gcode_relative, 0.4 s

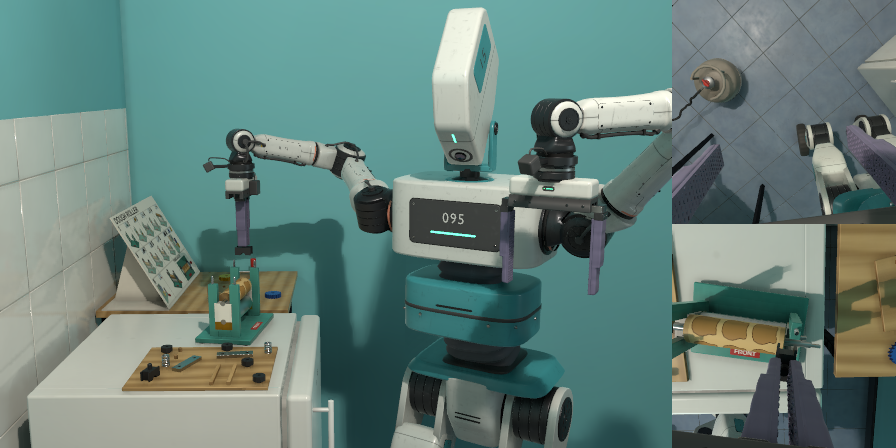R 82 -619 219, 1 1 -100, -92 -39 -1, 8. L 353 263 299, 0 0 -100, 0 -100 0, 128. Base. Camera 1494 613 607, -82 -55 -18, -55 83 -1

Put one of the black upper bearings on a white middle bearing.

T1 G91 G1 X-4.7 Y-5.1 Z-29.2 A0.1 B0.2 C0.4 S0.2
